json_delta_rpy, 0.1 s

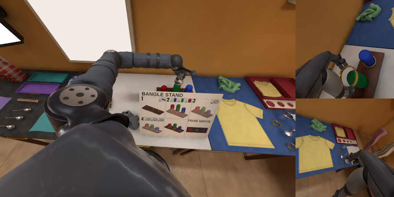R 503 -346 1181, 0 0 -100, 100 0 0, 96, tips 15 -12 123, 21 106 124, 4 106 125, -13 107 122, -28 104 102. L 616 249 936, 0 0 -100, -100 -3 0, 54, tips 15 -11 124, 24 -80 125, 7 -80 126, -10 -42 56, -22 -42 51. Base. Head 45 55. Camera 101 51 1434, 41 40 -82, 71 -71 0

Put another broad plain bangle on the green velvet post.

{"left": {"position": {"x": 0.2, "y": -0.1, "z": -2.1}, "grip": 0.41}}
